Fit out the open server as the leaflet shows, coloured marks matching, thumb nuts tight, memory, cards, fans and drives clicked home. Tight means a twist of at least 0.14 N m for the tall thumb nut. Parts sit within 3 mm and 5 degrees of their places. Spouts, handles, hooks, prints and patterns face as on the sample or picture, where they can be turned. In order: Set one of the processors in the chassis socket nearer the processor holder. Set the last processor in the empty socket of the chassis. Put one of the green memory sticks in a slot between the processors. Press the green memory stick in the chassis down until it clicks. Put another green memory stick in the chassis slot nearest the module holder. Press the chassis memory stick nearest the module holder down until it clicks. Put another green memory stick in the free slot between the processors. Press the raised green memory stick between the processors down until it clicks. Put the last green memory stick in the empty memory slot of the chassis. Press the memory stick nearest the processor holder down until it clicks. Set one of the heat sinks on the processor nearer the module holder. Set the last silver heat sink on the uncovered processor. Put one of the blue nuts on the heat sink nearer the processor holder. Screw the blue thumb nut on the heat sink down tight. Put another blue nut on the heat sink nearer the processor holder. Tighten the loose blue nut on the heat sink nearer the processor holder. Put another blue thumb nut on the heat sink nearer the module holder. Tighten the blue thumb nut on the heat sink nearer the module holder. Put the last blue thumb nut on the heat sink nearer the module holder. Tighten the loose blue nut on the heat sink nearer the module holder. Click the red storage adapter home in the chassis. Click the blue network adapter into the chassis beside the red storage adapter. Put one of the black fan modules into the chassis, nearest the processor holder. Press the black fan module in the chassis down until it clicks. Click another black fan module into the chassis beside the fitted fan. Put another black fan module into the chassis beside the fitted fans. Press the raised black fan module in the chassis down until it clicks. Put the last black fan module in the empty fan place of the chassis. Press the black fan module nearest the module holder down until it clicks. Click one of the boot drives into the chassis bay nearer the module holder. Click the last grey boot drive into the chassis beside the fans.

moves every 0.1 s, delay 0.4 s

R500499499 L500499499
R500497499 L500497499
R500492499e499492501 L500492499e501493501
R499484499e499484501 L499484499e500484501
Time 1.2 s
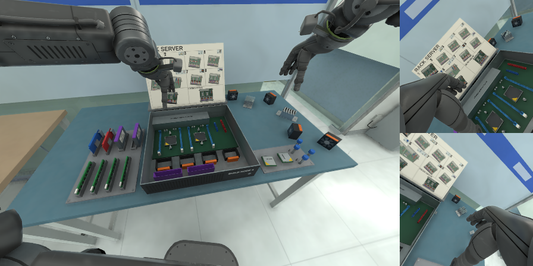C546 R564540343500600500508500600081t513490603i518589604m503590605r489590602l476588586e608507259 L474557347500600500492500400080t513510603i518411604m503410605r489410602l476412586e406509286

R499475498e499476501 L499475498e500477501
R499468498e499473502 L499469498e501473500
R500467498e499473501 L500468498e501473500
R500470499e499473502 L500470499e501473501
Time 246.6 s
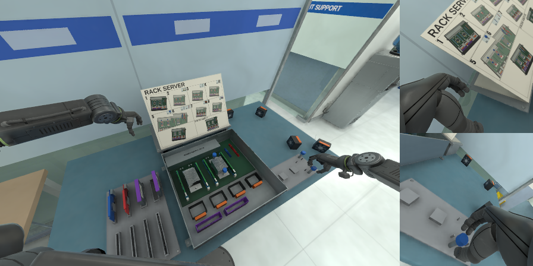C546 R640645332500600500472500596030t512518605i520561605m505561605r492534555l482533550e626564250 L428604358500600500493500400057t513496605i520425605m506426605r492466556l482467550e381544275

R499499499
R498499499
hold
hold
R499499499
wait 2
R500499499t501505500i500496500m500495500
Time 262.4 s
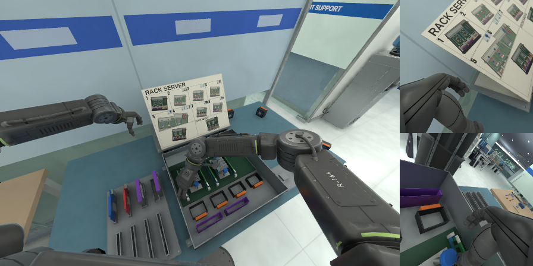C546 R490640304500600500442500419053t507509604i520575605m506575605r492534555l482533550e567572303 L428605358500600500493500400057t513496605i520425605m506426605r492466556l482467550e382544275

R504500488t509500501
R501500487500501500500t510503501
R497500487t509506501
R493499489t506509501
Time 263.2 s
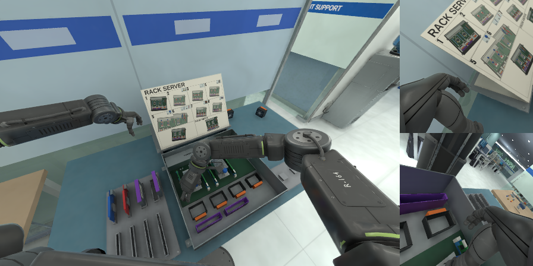C546 R493640301500600500441500419066t517497604i520575605m506575605r492534555l482533550e570571302 L428605358500600500493500400057t513496605i520425605m506426605r492466556l482467550e382544275

R497500511t491499500
R501501512t489495500
R505501511t487491500
R509501509t489486500
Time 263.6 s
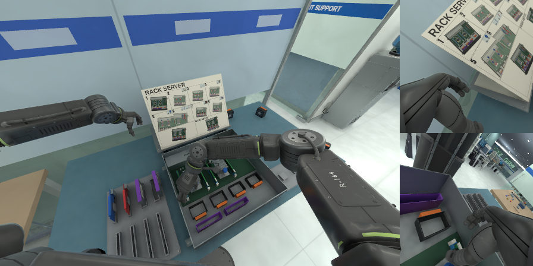C546 R489640301500600500441500419054t522509604i520575605m506575605r492534555l482533550e568571303 L428605358500600500493501400057t513496605i520425605m506426605r492466556l482467550e382544275

R511501505t493482499
R513500500t499483499
R511500494t503488499e509496499
R508499490t505494500
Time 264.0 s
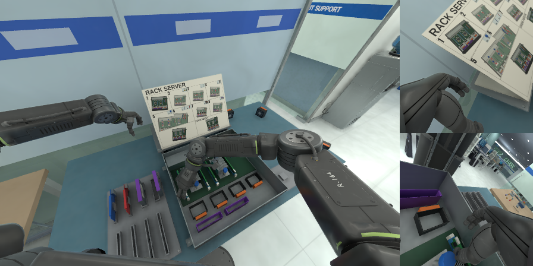C546 R490640304500600500441500419047t510516604i520575605m506575605r492534555l482533550e567572303 L428605359500600501493501400057t513496605i520425605m506426605r492466556l482467550e383544276

R503499488t505502501
R500499488t505506501
R496500489t505509501
R493500491t504511501
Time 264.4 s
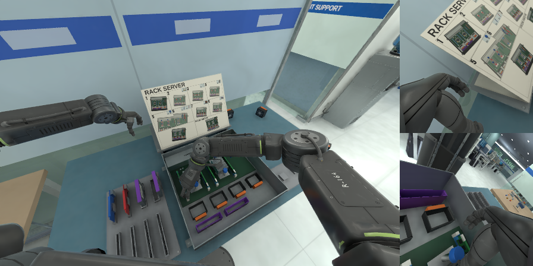C546 R493640304500600500441500419067t507496603i520575605m506575605r492534555l482533550e569571302 L428605358500600500493500400057t513496605i520425605m506426605r492466556l482467550e382544275

R490500494t500512501
R489499498t496511500
R490499504t494510500
R492500508t491506500
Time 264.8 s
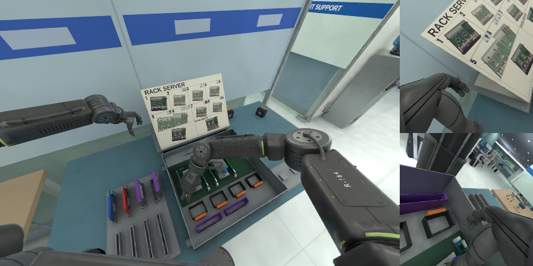C546 R493640301500600500441500419067t516496604i520575605m506575605r492534555l482533550e570570302 L428605358500600500493500400057t513496605i520425605m506426605r492466556l482467550e382544274

R496500511t489502500
R500500512t490497500
R505500510t492492500
R509500508t495489500
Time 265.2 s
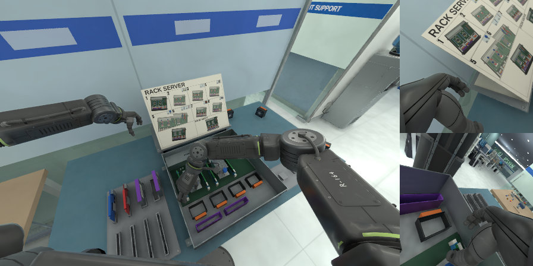C546 R489640301500600500441500419054t520509604i520575605m506575605r492534555l482533550e568571303 L428604358500600501493501400057t513496605i520425605m506426605r492466556l482467550e382544275

R511500503t499488500
R512500499t502488500
R510500494t505491500
R509500491t508494500e508497499
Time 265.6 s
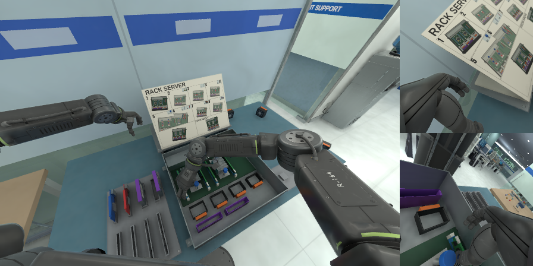C546 R490640304500600500441500419050t507513604i520575605m506575605r492534555l482533550e567572303 L428605358500600500493500400057t513496605i520425605m506426605r492466556l482467550e383544275

R505499489t510498500e504497500
R501499488t511502501e502497500
R496499488t510505501
R493499489t506507501
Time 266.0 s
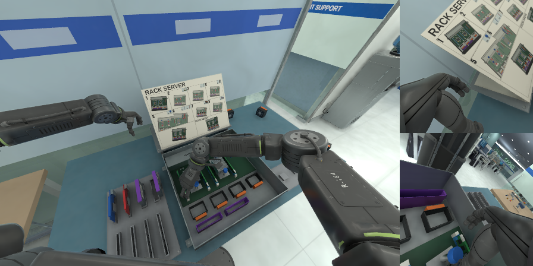C546 R493640304500600500441500419064t504499603i520575605m506575605r492534555l482533550e569572302 L428605358500600500493500400057t513496605i520425605m506426605r492466556l482467550e382544275

R490500494t501508500
R490500499t498508500
R491500505t495507500
R493500508
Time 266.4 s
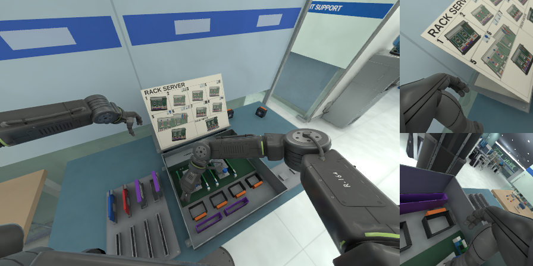C546 R492640301500600500441500419067t517496604i520575605m506575605r492534555l482533550e570571302 L428605358500600500493500400057t513496605i520425605m506426605r492466556l482467550e382544275

Rt491502501
Rt489498501
Rt487494501
Rt486491500
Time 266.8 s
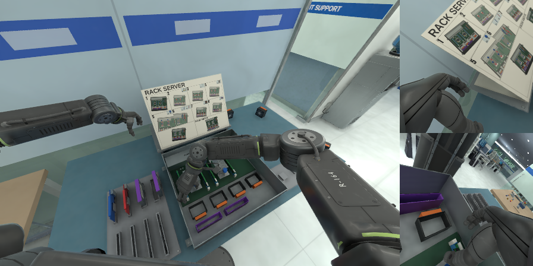C546 R489641301501600500441500419057t524506604i520575605m506575605r492534555l482533550e568571303 L428605358500600500493501400057t513496605i520425605m506426605r492466556l482467550e382544275

Rt488489499m499502500
R501500501t492488498
R501500501t497488498
R502499503t501490499m499502500
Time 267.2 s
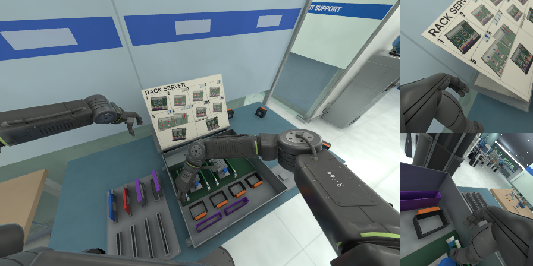C546 R489640302500600500441500419050t515512605i520575605m506574605r492534555l482533550e567572303 L428605359500600500493500400057t513496605i520425605m506426605r492466556l482467550e382544276

R503499506t503493500
R506499507t505496500
R508500506t506499500m500499500
R510500502t506501500
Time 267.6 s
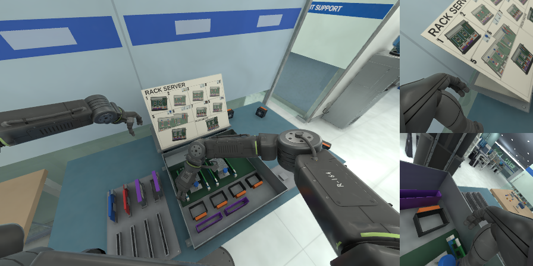C546 R489641302500600500441500419061t504502603i520575605m505575605r492534555l482533550e566572303 L428605358500600500493500400057t513496605i520425605m506426605r492466556l482467550e382544275

R510500498t505503501
R509499494t504504501
R507499491t504505501
R504499488t504506501
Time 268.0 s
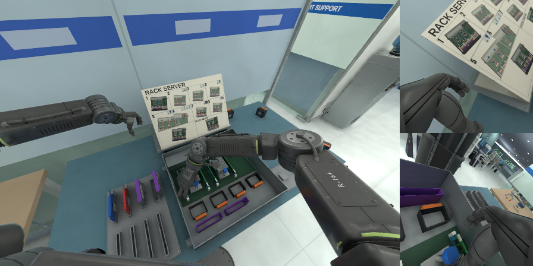C546 R490641305500600500441500419066t509497603i520575605m505576605r492534555l482533550e567572303 L428605358500600500493500400057t513496605i520425605m506426605r492466556l482467550e382544275

R500499487t504507501e502498500
R496500488t503509501e498498501
R493500490t501510501
R491500495t498511500
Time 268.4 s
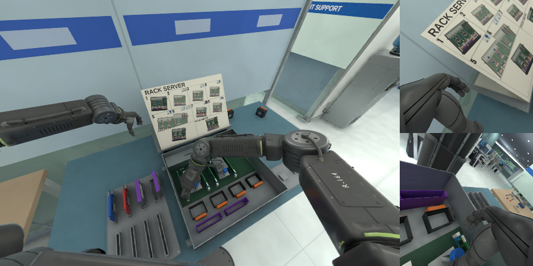C546 R493641303500600500441500419066t512497604i520575605m505576605r492534555l482533550e570572302 L428605358500600500493500400057t513496605i520425605m506426605r492466556l482467550e382544275

R490499499t495510500
R490499504t494507500
R492500508t492503500
R497500511t491499500
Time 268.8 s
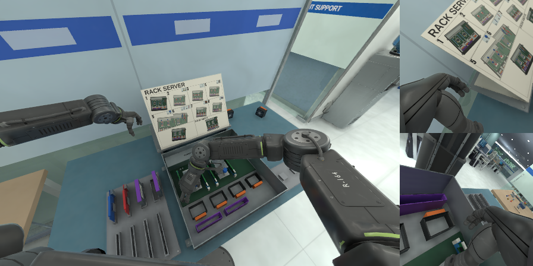C546 R492641300500600500441500419062t519501604i520575605m505576605r492534555l482533550e570571302 L428604358500600500493501400057t513496605i520425605m506426605r492466556l482467550e382544275

R501500511t491495500m500501500
R505500510t493490500
R508500508t496488500
R511500504t500486499
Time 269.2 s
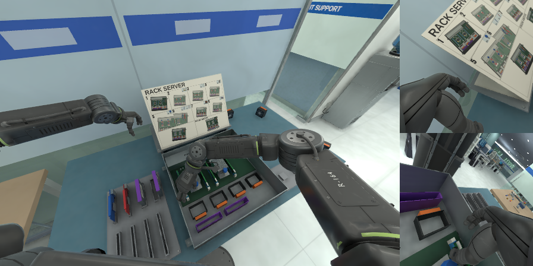C546 R489640302500600500441500419050t516513604i520575605m505575605r492534555l482533550e567571303 L428605358500600500493501400057t513496605i520425605m506426605r492466556l482467550e382544275

R512500499t503488499
R510500493t505491499
R508500490t506496500
R503499488t506500501
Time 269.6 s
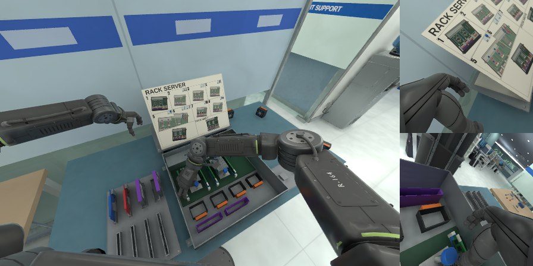C546 R490640305500600500441500419055t506508604i520575605m505576605r492534555l482533550e567572303 L428605358500600500493500400057t513496605i520425605m506426605r492466556l482467550e383544275

R500499488t507503501e502498500
R496499489t505506501e497498501
R493500491t503508501e493499502
R491500495t500509501
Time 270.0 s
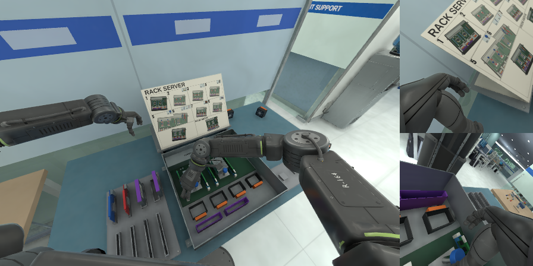C546 R493641303500600500441500419068t509496603i520575605m505576605r492534555l482533550e570572302 L428605358500600500493500400057t513496605i520425605m506426605r492466556l482467550e382544275

R490500499t497509500
R490499504t494509500
R492500507t491507500
R495500510t490504501
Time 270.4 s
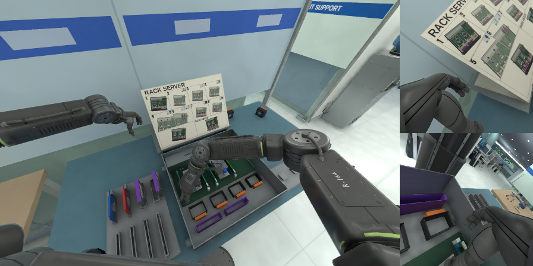C546 R492641300500600500441500419066t519497604i520575605m505576605r492534555l482533550e570571302 L428605358500600500493500400057t513496605i520425605m506426605r492466556l482467550e382544275

R498500512t485501500
R502501512t483497500
R506501510t481492500
R509501507t479487500
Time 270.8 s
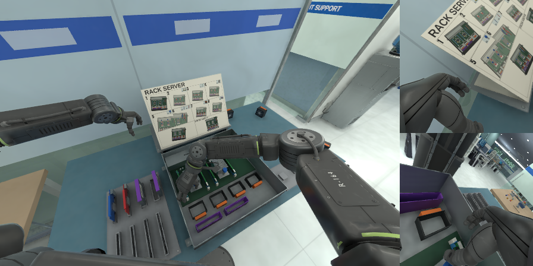C546 R489640302501600500441500420056t525508604i520575605m505576605r492534555l482533550e567571303 L428604359500600501493501400057t513496605i520425605m506426605r492466556l482467550e382544275

R510501504t479482499
R509501501t477478498
R507501498t478474497
R504502496t480470496
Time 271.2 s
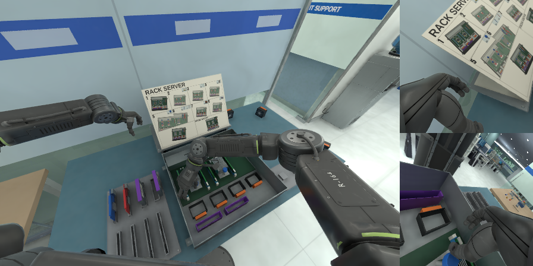C546 R490640304501600500440500420044t523519604i520575605m505576605r492534555l482533550e567572304 L428604359500600501493501400057t513496605i520425605m506426605r492466556l482467550e382544276

R502502495t482469495
R498502496t485469494
R495501499t488471493e494497502
R492501502t491474493
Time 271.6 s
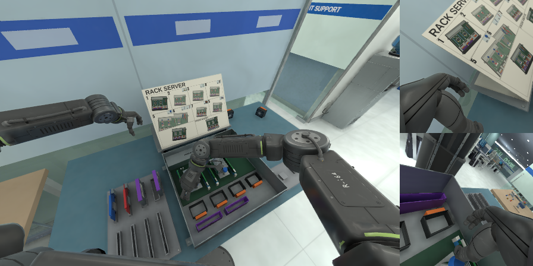C546 R493640303500600500441500419044t512519604i520575605m505576605r492534555l482533550e570571303 L428604359500600501493501400057t513496605i520425605m506426605r492466556l482467550e382544277

R491501506t493478494
R492501509t491483494
R494501512t489487495
R497501514t487488495
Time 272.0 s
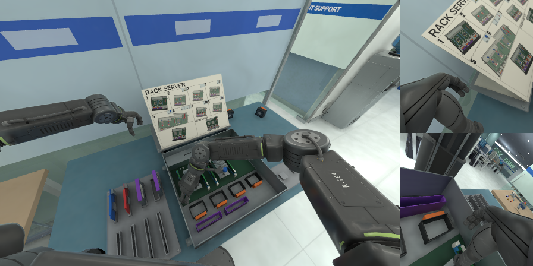C546 R492640300500600500441500419055t508508605i520575605m505576605r492534555l482533550e570571303 L428604359500600501493501400057t513496605i520425605m506426605r492466556l482467550e382544276

R499501516t487487496
R503501515t484485496
R507501514
R510502511t483480496
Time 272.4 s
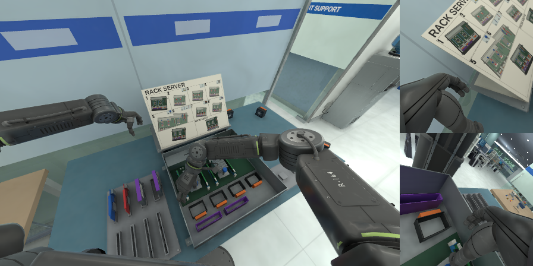C546 R489640301501600500441500420054t516508604i520575605m506575605r492534555l482533550e567571304 L428604359500600501493501400057t513496605i520425605m506426605r492466556l482467550e382544277

R511502508t484478497
R509502507t486475497
Rt489474498
Rt491473498
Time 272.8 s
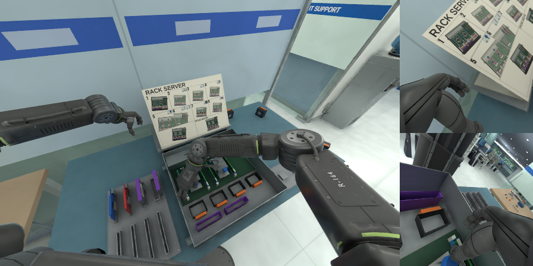C546 R490640304501600500440500420045t518518603i520575605m505576605r492534555l482533550e567571304 L428604359500600501493501400057t513496605i520425605m506426605r492466556l482467550e382544277

hold
Rt493472498
Rt494471499
R501504503t497481502i500497500m500497500
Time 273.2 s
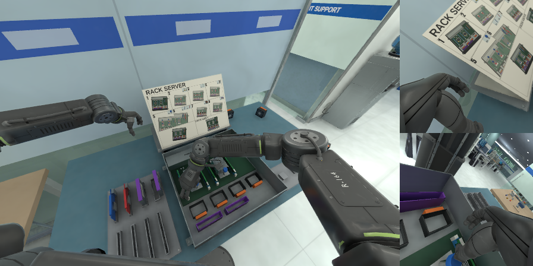C546 R492640304501600500441500419041t513522602i520575605m505576605r492534555l482533550e569571304 L428604359500600501493501400057t513496605i520425605m506426605r492466556l482467550e383544277

R495504491t498487503i500495500m500495500
R492504480t498488503m500495500
R499504480t498491502i500495500m500495500e500501500
R509502487i500499500m500499500e510498498
R516499498t500505500i500497500m500497500r500500499l500500499
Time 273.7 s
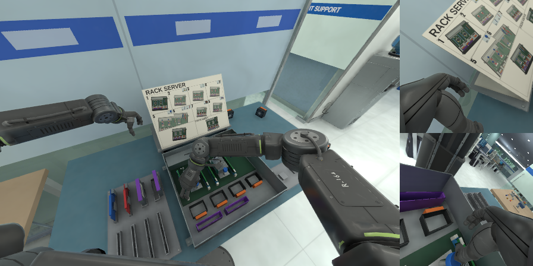C546 R492640304501600500441501419041t514522601i520575605m505575605r492534555l482533550e569571304 L428604359500600501493501400057t513496605i520425605m506426605r492466556l482467550e383544277

R517499506t501509499i500496499m500496499r500500498l501500498
R513499513t500501500i500499500m500499500r500500501l501500500
R509500518t500496500m501500500l500500501
R505500522i500501500
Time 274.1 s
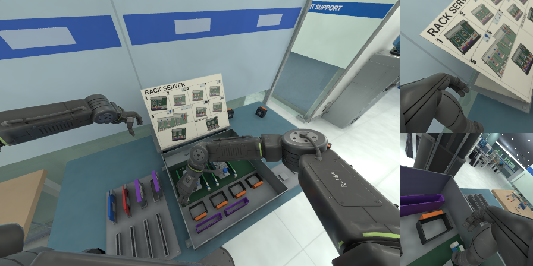C546 R491641298501600500441501419046t512511604i520569605m505570605r492534555l482533550e570571302 L428605358500600500493500400057t513496605i520425605m506426605r492466556l482467550e382544275

R504500523
R503499519t499498500
R502499514m499500500
hold
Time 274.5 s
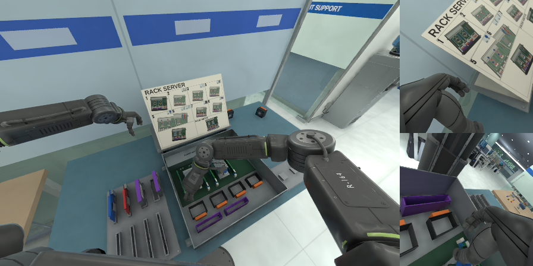C546 R496641302500600500441500419041t513514604i520568605m505568605r492534555l482533549e573571302 L428605358500600500493500400057t513496605i520425605m506426605r492466556l482467550e382544275

R501500503
R501500500
hold
hold
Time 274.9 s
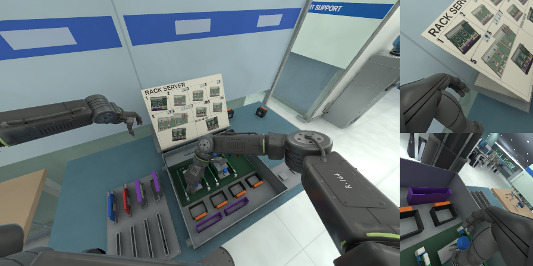C546 R497641309500600500441500419044t513511604i520568605m506568605r492534556l482533550e571572302 L428605358500600500493500400057t513496605i520425605m506426605r492466556l482467550e382544275

Rt500504500i500497500m500497500
Rt500505500i500495500m500495500
Rt500505500
Rt500504500i500496500m500496500
Rt500504500i500496500m500496500
Rt500504500i500496500m500496500
